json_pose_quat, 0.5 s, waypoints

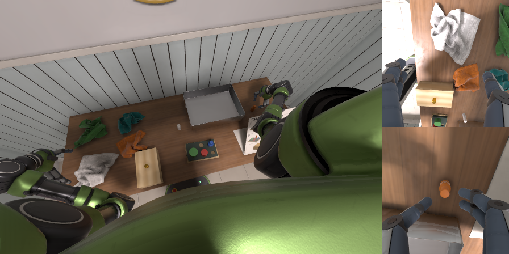R 505 -669 103, 1 1 -100, -98 -17 -1, 45, tips 0 -32 145, 12 31 147, -12 31 147. L 369 487 289, 0 0 -100, 100 -8 0, 126, tips 0 75 145, 12 -74 147, -12 -74 147. Base. Camera 92 -20 935, 41 -13 -90, -31 -95 0
{"right": {"position": [0.505, -0.669, 0.103], "rotation": [0.004, -0.766, 0.643, -0.001], "gripper": 0.045, "thumb": [0.000, -0.032, 0.145], "index": [0.012, 0.031, 0.147], "middle": [-0.012, 0.031, 0.147]}, "left": {"position": [0.369, 0.487, 0.289], "rotation": [0.002, -0.736, -0.677, 0.001], "gripper": 0.126, "thumb": [0.000, 0.075, 0.145], "index": [0.012, -0.074, 0.147], "middle": [-0.012, -0.074, 0.147]}, "base": [0.000, 0.000, 0.000]}

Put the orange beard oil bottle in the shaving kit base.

{"right": {"position": [0.506, -0.666, 0.089], "rotation": [0.003, -0.766, 0.643, -0.001], "thumb": [0.000, -0.032, 0.146], "index": [0.012, 0.030, 0.146], "middle": [-0.012, 0.031, 0.146]}, "left": {"position": [0.368, 0.487, 0.289], "rotation": [0.001, -0.736, -0.677, 0.001]}}
